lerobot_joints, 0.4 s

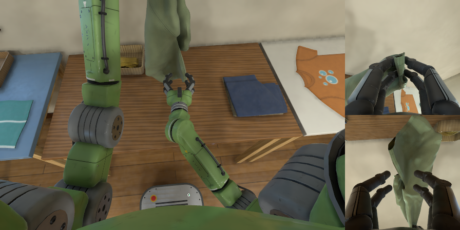R joints -34 -23 22 111 108 57 128, 547 -72 260, 98 -10 -17, 10 100 0, 50, tips 18 -33 147, 18 33 146, -18 32 147, -18 -33 147. L joints -14 11 84 45 34 -65 147, 713 -15 640, 89 -46 -7, -25 -60 76, 0, tips 16 6 148, 18 -8 148, -18 -7 148, -18 9 148. Torso joints 775. Base. Head -5 62. Camera 98 -6 802, 47 -4 -88, -9 -100 0
{"right_j1.pos": -34.4, "right_j2.pos": -23.2, "right_j3.pos": 21.7, "right_j4.pos": 110.8, "right_j5.pos": 107.5, "right_j6.pos": 57.1, "right_j7.pos": 128.2, "right_grip.pos": 40, "right_thumb_x.pos": 18.5, "right_thumb_y.pos": -33.2, "right_thumb_z.pos": 146.7, "right_index_x.pos": 18.4, "right_index_y.pos": 32.7, "right_index_z.pos": 146.4, "right_middle_x.pos": -18.4, "right_middle_y.pos": 32.5, "right_middle_z.pos": 146.6, "right_ring_x.pos": -18.4, "right_ring_y.pos": -32.6, "right_ring_z.pos": 146.7, "left_j1.pos": -13.5, "left_j2.pos": 11.3, "left_j3.pos": 83.7, "left_j4.pos": 45.4, "left_j5.pos": 34.4, "left_j6.pos": -65.1, "left_j7.pos": 147.0, "left_grip.pos": 0, "left_thumb_x.pos": 15.9, "left_thumb_y.pos": 6.5, "left_thumb_z.pos": 147.9, "left_index_x.pos": 18.4, "left_index_y.pos": -8.1, "left_index_z.pos": 147.6, "left_middle_x.pos": -18.4, "left_middle_y.pos": -7.4, "left_middle_z.pos": 148.2, "left_ring_x.pos": -18.4, "left_ring_y.pos": 9.0, "left_ring_z.pos": 147.6, "t1.pos": 774.7, "forward.pos": 0.0, "left.pos": 0.0, "turn_left.pos": 0.0, "pan.pos": -5.1, "tilt.pos": 62.0}

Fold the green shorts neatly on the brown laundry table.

{"right_j1.pos": -34.5, "right_j2.pos": -23.2, "right_j3.pos": 21.7, "right_j4.pos": 110.8, "right_j5.pos": 107.5, "right_j6.pos": 57.1, "right_j7.pos": 128.2, "right_grip.pos": 40, "right_thumb_x.pos": 18.5, "right_thumb_y.pos": -33.4, "right_thumb_z.pos": 147.0, "right_index_x.pos": 18.4, "right_index_y.pos": 33.0, "right_index_z.pos": 146.5, "right_middle_x.pos": -18.4, "right_middle_y.pos": 32.8, "right_middle_z.pos": 146.7, "right_ring_x.pos": -18.4, "right_ring_y.pos": -32.9, "right_ring_z.pos": 146.7, "left_j1.pos": -13.5, "left_j2.pos": 11.2, "left_j3.pos": 83.8, "left_j4.pos": 45.5, "left_j5.pos": 34.3, "left_j6.pos": -65.0, "left_j7.pos": 147.1, "left_grip.pos": 0, "left_thumb_x.pos": 18.1, "left_thumb_y.pos": -25.0, "left_thumb_z.pos": 128.1, "left_index_x.pos": 18.4, "left_index_y.pos": 33.9, "left_index_z.pos": 117.6, "left_middle_x.pos": -18.4, "left_middle_y.pos": 35.4, "left_middle_z.pos": 116.7, "left_ring_x.pos": -18.4, "left_ring_y.pos": -33.0, "left_ring_z.pos": 118.2, "t1.pos": 774.7, "forward.pos": -0.2, "left.pos": 0.1, "turn_left.pos": 0.0, "pan.pos": -5.1, "tilt.pos": 62.0}
